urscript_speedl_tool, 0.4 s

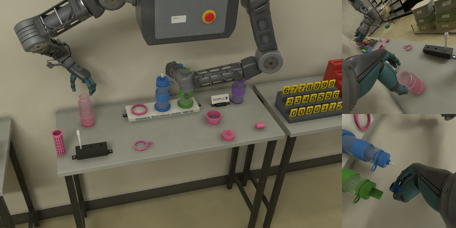R 53 934 1546, 38 22 90, -92 0 39, 25, tips 15 27 124, 24 66 125, 6 66 125, -10 42 56. L -402 1010 1455, 0 100 0, -97 0 26, 74, tips 15 -2 125, 24 -91 125, 6 -91 126, -10 -40 66. Base. Camera 1213, 1 62 79, 100 -1 0

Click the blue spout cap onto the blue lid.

speedl(in_tool([-0.008, 0.137, -0.024, -0.56, -0.38, -0.08]), a=5) # right
rq_move(229) # right
set_thumb([0.000, 0.000, 0.000]) # right
set_index([0.000, 0.000, 0.000]) # right
set_middle([0.000, 0.000, 0.000]) # right
set_ring([0.000, 0.000, 0.000]) # right
speedl(in_tool([0.000, 0.000, 0.000, 0.00, 0.00, 0.00]), a=5) # left
rq_move(59) # left
set_thumb([0.000, 0.000, 0.000]) # left
set_index([0.000, 0.000, 0.000]) # left
set_middle([0.000, 0.000, 0.000]) # left
set_ring([0.000, 0.000, 0.000]) # left
set_base([0.000, 0.000, 0.000])
